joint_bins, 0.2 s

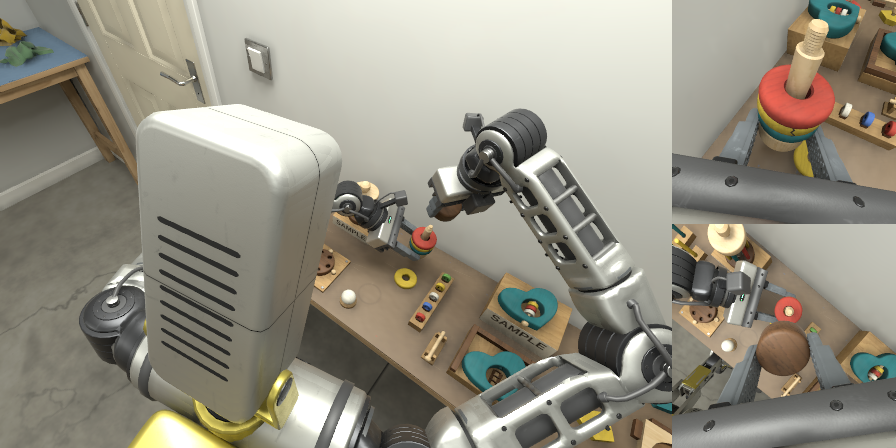R joints 116 43 -75 97 -76 101 -160, 446 -164 291, 30 17 -94, 62 -78 6, 48. L joints 79 17 -81 85 -88 41 -27, 503 -134 86, 18 -80 -57, -98 -11 -16, 48. Torso joints 362. Base. Camera -24 -142 736, 60 24 -77, 41 -91 3

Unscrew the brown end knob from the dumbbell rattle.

125 143 132 137 124 115 141 71 134 126 113 132 97 110 181 69 128 128 128 128
